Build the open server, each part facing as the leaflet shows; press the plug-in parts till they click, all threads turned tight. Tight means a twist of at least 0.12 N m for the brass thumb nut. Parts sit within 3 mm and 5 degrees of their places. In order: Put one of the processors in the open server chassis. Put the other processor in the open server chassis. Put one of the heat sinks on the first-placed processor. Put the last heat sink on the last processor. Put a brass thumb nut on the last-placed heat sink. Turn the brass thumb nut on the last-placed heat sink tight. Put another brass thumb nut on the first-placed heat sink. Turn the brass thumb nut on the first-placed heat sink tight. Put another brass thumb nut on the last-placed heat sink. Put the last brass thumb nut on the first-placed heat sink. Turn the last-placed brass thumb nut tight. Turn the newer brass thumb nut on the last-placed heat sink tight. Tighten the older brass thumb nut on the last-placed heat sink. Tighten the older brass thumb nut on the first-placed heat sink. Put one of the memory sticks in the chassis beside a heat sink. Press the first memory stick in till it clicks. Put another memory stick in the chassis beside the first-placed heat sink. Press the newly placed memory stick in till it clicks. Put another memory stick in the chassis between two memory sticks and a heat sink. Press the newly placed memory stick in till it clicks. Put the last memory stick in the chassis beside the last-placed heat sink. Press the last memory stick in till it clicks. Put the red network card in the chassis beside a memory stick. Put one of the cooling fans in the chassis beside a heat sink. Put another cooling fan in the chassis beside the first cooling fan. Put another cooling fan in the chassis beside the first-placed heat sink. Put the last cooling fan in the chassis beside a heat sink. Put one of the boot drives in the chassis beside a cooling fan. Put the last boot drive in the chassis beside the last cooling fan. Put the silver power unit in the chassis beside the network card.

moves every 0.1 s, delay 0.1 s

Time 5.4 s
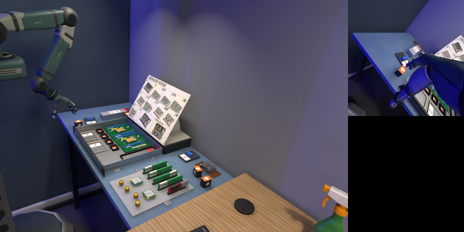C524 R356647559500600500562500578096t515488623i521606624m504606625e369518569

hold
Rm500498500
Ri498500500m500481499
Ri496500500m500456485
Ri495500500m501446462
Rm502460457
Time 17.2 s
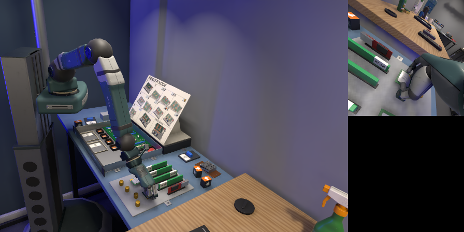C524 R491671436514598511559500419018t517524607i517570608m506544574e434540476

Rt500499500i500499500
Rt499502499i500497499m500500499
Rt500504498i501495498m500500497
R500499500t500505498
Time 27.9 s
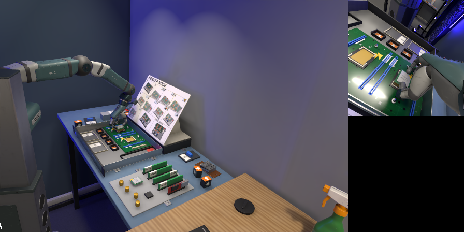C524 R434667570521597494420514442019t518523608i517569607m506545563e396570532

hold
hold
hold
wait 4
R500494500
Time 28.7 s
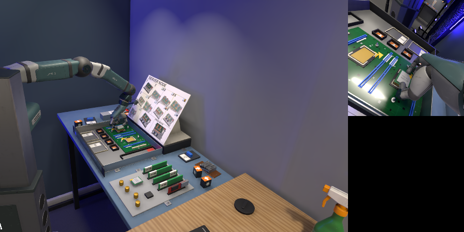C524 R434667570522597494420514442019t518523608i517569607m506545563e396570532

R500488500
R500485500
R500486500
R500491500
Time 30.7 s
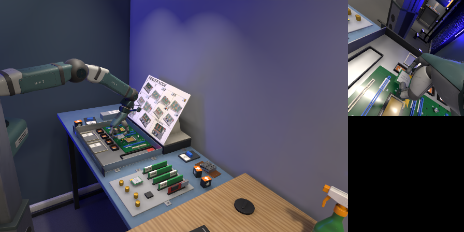C524 R445661530521598494418514444019t518523607i517569608m506545563e405564492

R500501501 B521500458
R501500500 B527499446
R502500499500500500500 B531499436
B533499432
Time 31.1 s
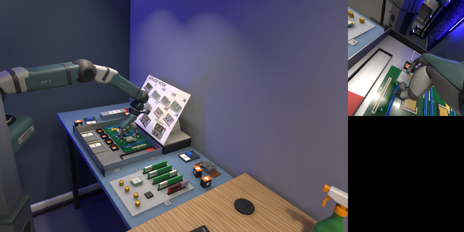C524 R460661525520598491411514457019t518523607i517569608m506545563e416565494

B532498432
R500499499 B530499435
B525499446
B519499459
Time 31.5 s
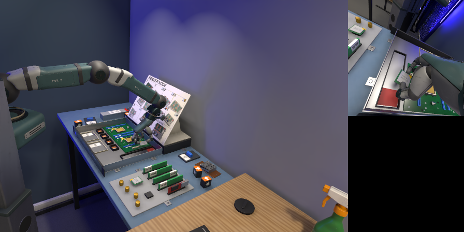C524 R480661515517598487404514476019t518523607i517569608m506545563e429565493

R499499500 B512500474
R499499500
R498499501
hold
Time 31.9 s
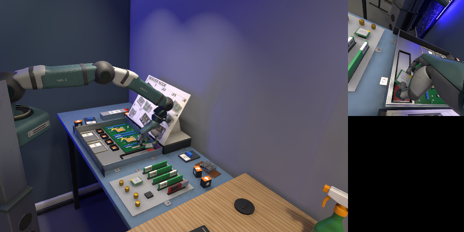C524 R482661514517598486403514478019t518523607i517569608m506545563e432564493

hold
hold
hold
R500500500
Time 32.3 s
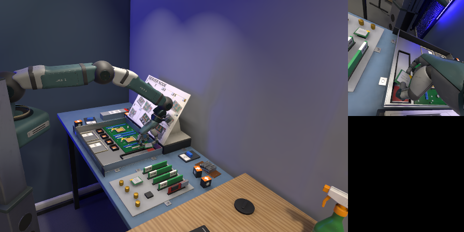C524 R482661514517598486403514478019t518523607i517569608m506545563e431564493

hold
hold
hold
R489501511500498500500
R478502523500495499500
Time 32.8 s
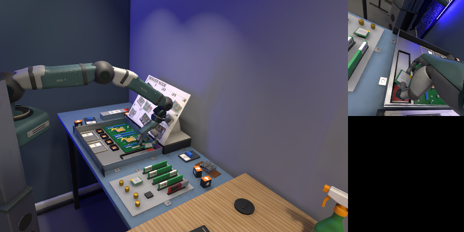C524 R482661514517598486403514478019t518523607i517569608m506545563e431564494

R469503533499493499500
R465503538499492499500
R464504539499491499500
R464504538500490499500
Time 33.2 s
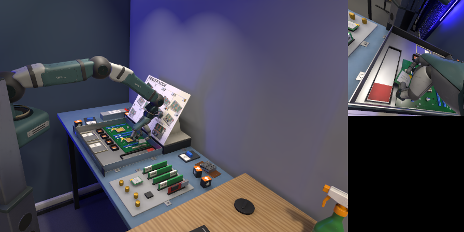C524 R467663532521597487407515466019t518523607i517569608m506545563e423560505

R464504538500491499500
R464504538500491498500
R465504538500491499500
R465503538500491499500
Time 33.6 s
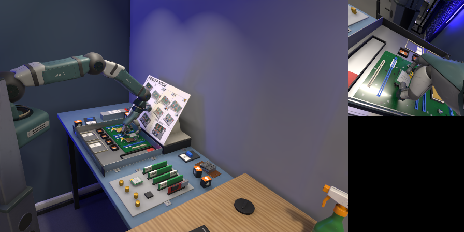C524 R453664547525596489413517454019t518523607i517569608m506545563e413561516

R465504538500491499500
R465504537500491499500
R470503533500493499500
R476503526500494499500
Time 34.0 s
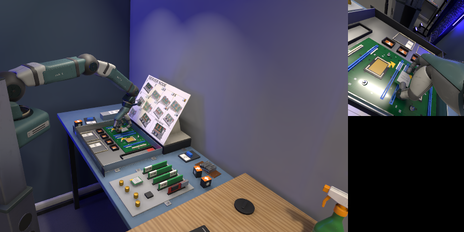C524 R437666566528596492420518442019t518523607i517569608m506545563e403567525

R487502514
hold
R502500500
hold
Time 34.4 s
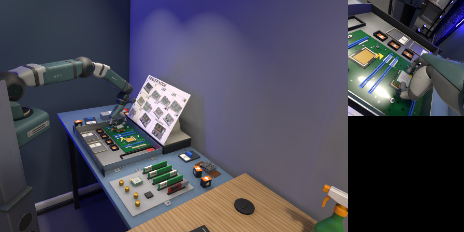C524 R434667570528596493422519440019t518523607i517569608m506545563e400569526

hold
hold
hold
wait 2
R500500501499500500500
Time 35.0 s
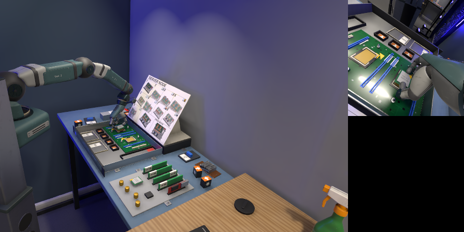C524 R434667570528596493422519440019t518523607i517569608m506545563e400569526

R499501502498501501500
hold
R500502501499500500500
R500503500
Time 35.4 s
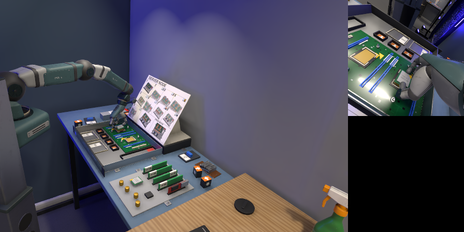C524 R434667570528596491422517440019t518523607i517569608m506545563e400573527

R500505500
hold
hold
R500500499t499507497i501494498
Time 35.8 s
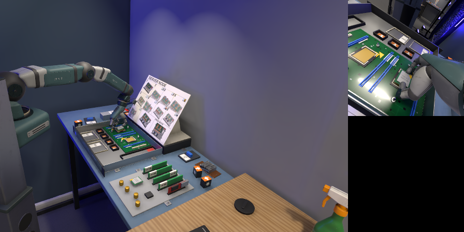C524 R434669571528596491422517440019t518523607i517569608m506545563e400575527

hold
hold
hold
hold
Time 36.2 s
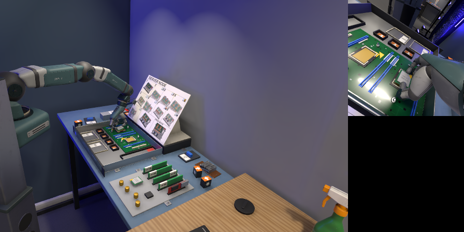C524 R434669570528596491422517440019t517523607i517570608m506545563e400574527

hold
hold
R501501502497502500500
R501502502495504500500
R500503501496503500500
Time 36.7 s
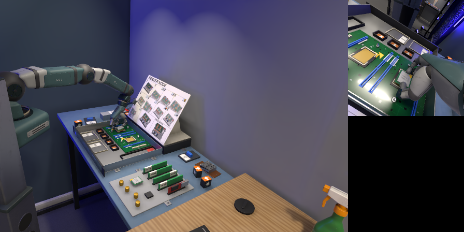C524 R434669571527595486420515442019t517523607i517570608m506545563e400581526

R499503500
R498502499
R499501499
hold
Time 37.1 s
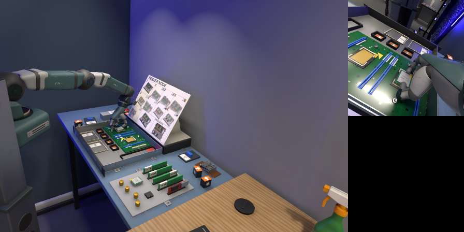C524 R434670570527595485419514442019t517523607i517570608m506545563e400583526

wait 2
R499500500t500503499i501497499
Rt499500500i500499500
Rt500498500i500502500
Rt499497500i499503500
hold
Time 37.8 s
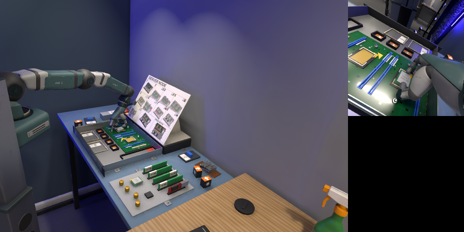C524 R433670570527595485419514442020t516522607i517570608m506545563e400583526

Rt500499500
R500495500i500502500
R500485500i500502500
R500483500i500502500m500500502
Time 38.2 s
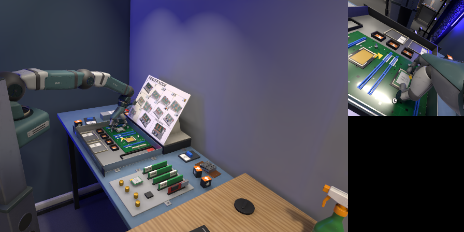C524 R433669570527595485419514442023t516520607i517573608m506545563e400580526

Ri500501500m500499506
Ri500500499m500500506
Ri500499500m500500506
Ri500499500m500500505
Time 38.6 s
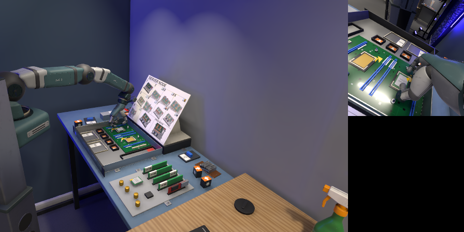C524 R433665570527595485419514442023t516520607i517574608m506544569e400577527

Rm500499504
Rm500499503
hold
Rm500500501
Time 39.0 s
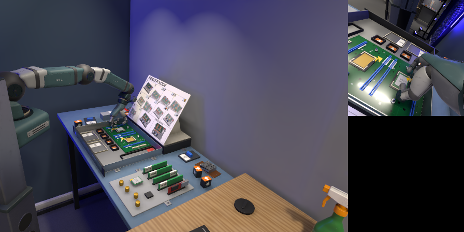C524 R433665570527595485419514442022t516521607i517573608m506543574e400577527

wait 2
R493497489
R486495478
R480491467
R477491461500499500500
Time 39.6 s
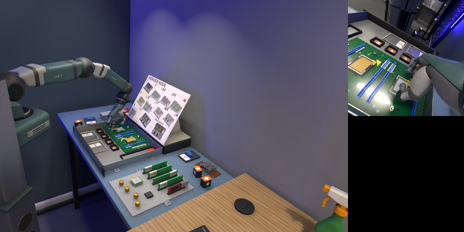C524 R429664564527595485420514442022t516521607i517573608m506543574e399560526

R476490458
R476491459
R479492464
R484494472499499501500
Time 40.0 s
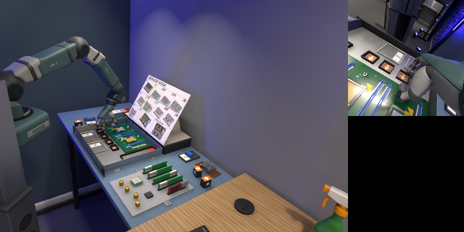C524 R418660548528595486420515442022t516521607i517573608m506543574e395541521

R492496484
R498498494
hold
hold
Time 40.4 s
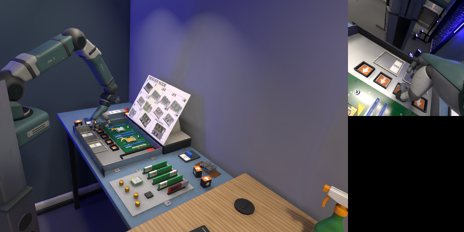C524 R415659542527595486421514441022t516521607i517573608m506543574e394537520

B501500500
B508500500
B522500500
B538500498
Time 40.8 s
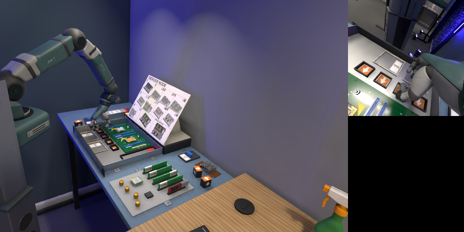C524 R415658544527595486421514440022t516521607i517573608m506543574e394538524

B549499495
B555499495
B556499497
R500500499 B553499499
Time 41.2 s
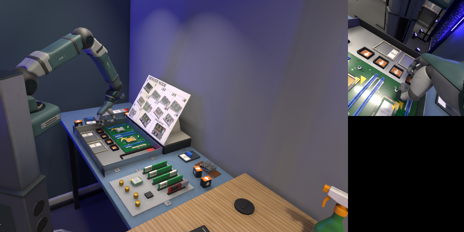C524 R419659565527595485421514441022t516521607i517573608m506543574e399538546

B544499499
B530499500
B514499501
B499499502
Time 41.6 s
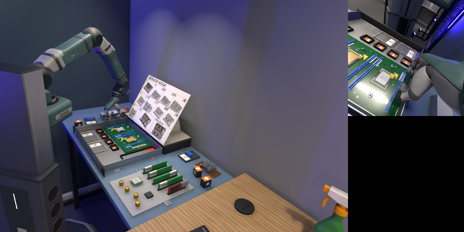C524 R423659582527595485420513441022t516521607i517573608m506543574e403538559

B486499504
B475499506
B466499508
B457499509
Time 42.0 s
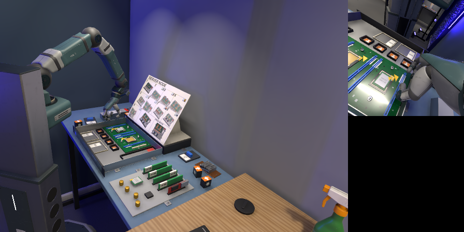C524 R421659575527595485421513440022t516521607i517573608m506543574e400538551

B449499509
B443499510
B438499511
B434499512
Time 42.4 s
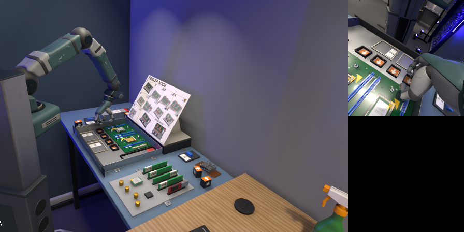C524 R412659551528595486423513437022t516521607i517573608m506543574e393538529

B431499512
B432499512
B433499511
B437499511
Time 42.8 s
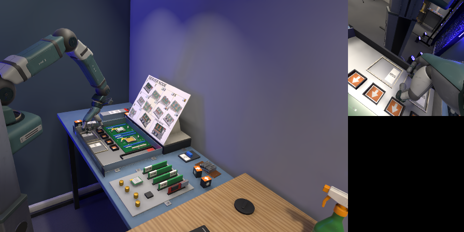C524 R405659527528595488425514435022t516521607i517573608m506543574e385538501

B442499510
B449499509
B456499507
B465499505
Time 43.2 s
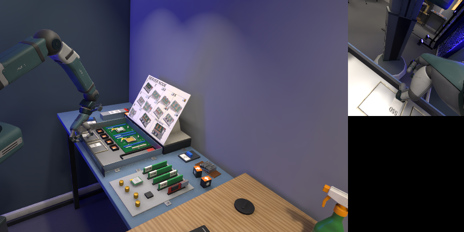C524 R399659505529595489427514433022t516521607i517573608m506543574e380538479

B475500503
B486500501
hold
hold
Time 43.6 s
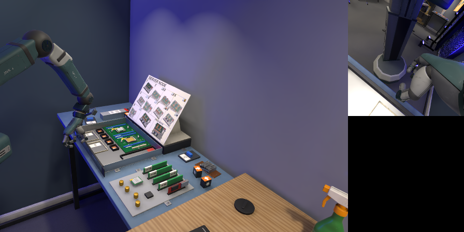C524 R398659496529595489428514432022t516521607i517573608m506543574e380538472

hold
hold
hold
hold
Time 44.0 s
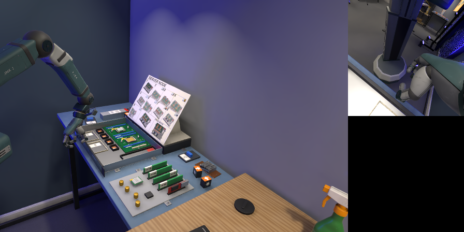C524 R397659496529595489428514432022t516521607i517573608m506543574e379538472

hold
hold
R504493497501504497500
R510487495503510494500
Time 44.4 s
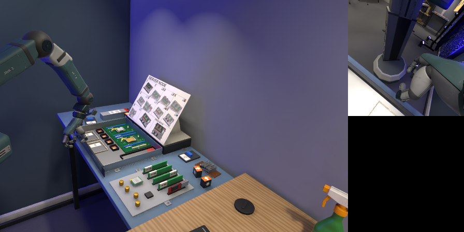C524 R398658496530595488427515434022t516521607i517573608m506543574e379537472

R517489492505517490500
R521496489506522488500
R524500487506525487500
R524501488506526488500
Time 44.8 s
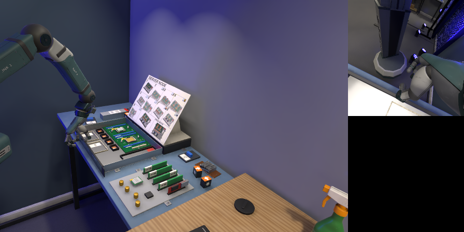C524 R407655492541590485414532460022t516521607i517573608m506543574e384530466

R524501488507527488500
R524500488507527488500
R524500489507527489500
R524500489507527490500
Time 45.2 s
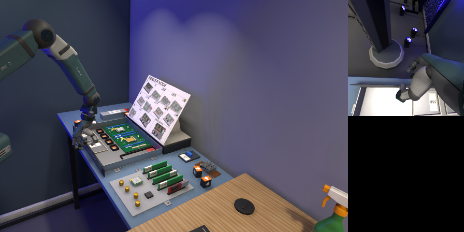C524 R416655486548584476412548495022t516521607i517573608m506543574e389526460

R524500489507527491500
R524500489507527491500
R524500489508527491500
R524500489508527492500
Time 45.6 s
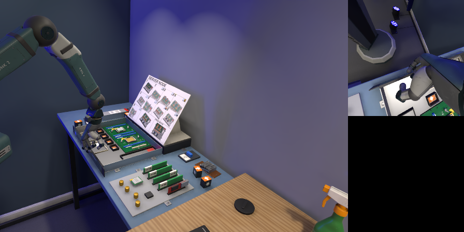C524 R426655481548581465426558534022t516521607i517573608m506543574e394523453

R525499489508527492500
R525500488509527493500
R526500488509527493500
R526500488509527493500
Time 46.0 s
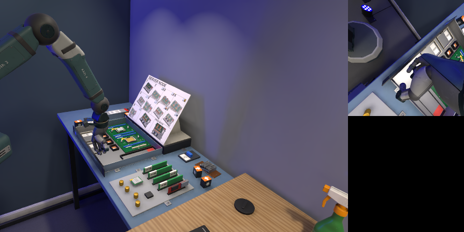C524 R438655474539580455458559569022t516521607i517573608m506543574e399521447

R526499488510527494500
R526499488510527494500
R526499487511527494500
R526499486511527494500
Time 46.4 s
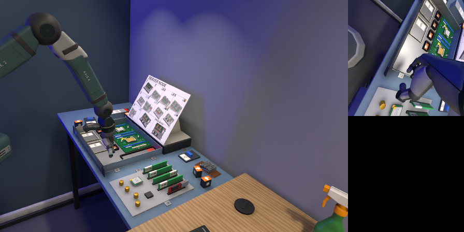C524 R447655470529583453491551585022t516521607i517573608m506543574e403520441

R526499486512526494500
R526500486512526494500
R526500486513526495500
R527499485514526495500
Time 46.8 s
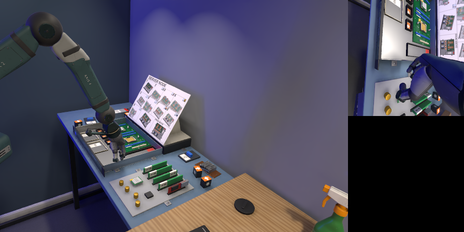C524 R458655464519589459530534589022t516521607i517573608m506543574e407521435

R527499485514525495500
R527500484515525495500
R527506484516524494500
R524514485515522495500
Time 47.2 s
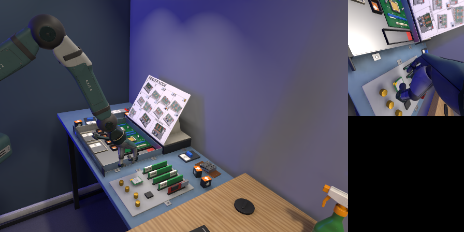C524 R470656457513596475568510573022t516521607i517573608m506543574e412523430

R516525489510515496500
R508531494505507498500
R503522498502502499500
hold
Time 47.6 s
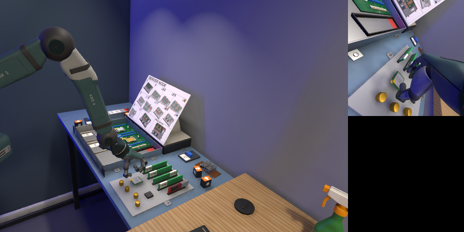C524 R475666454513598483578501563022t516521607i517573608m506543574e418532430

hold
hold
R500500500500500500500
hold
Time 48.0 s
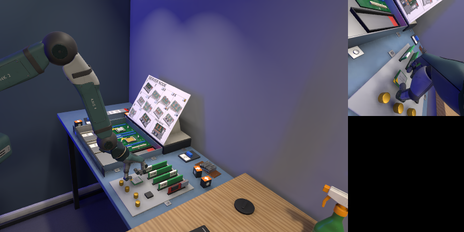C524 R475667454514598483578500563022t516521607i517573608m506543574e419532430

hold
R501502500
R502504500
R502504500
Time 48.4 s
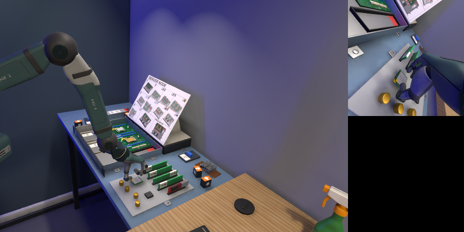C524 R475667454514598483578500563022t516521607i517573608m506543574e419533430

R501503499
R500504499
R500505500
R500506501
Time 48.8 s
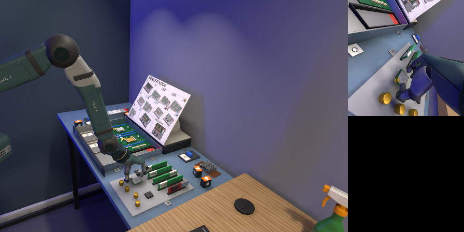C524 R476670454513598483578500563022t516521607i517573608m506543574e420535430

R500505500
R500503500
hold
hold
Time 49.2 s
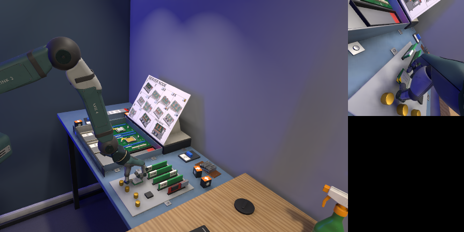C524 R476671454514598483578500563021t517522607i517572608m506543574e420536430

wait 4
Rt501505500i501495500
hold
Rt500503500i500498500
Rt500502499i500498499m500500499
Rt500504498i500495498m500500497
Rt501506498i501493497
R500499500m500500497
R500497500m500500497
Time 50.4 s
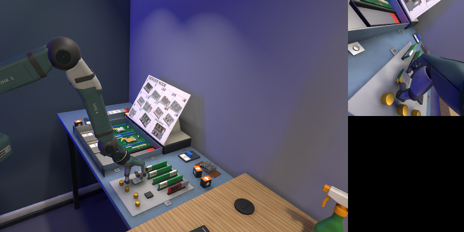C524 R476670454514598483578500563019t517523607i517570607m506543571e420536430

R497489499t501506498m500500497
R493479496m500500497
R488468494t500504499i500497500m500500497
R485460493m500500497
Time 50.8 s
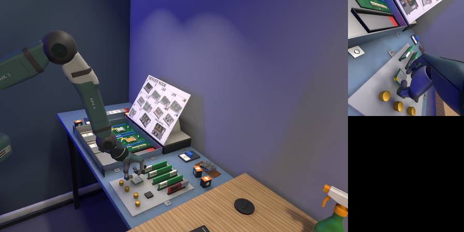C524 R472660453514598483578500563009t517530605i518564606m506543567e416528429

R484455493t500501501i500497502m500500507
R486461493t500502502i500497502
R492480496t500503501i500497501
Rt500504500i500495500
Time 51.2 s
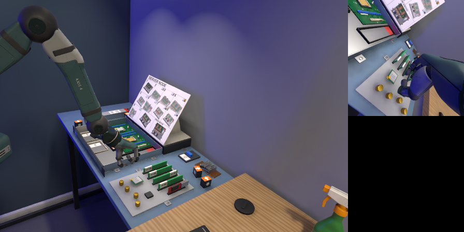C524 R467647451514598483578500563006t517532606i518561608m506543574e407515425

Rt500504500i500495500
R500500500i500495500
Rt500502500i500495500
Rt500502500i501495500
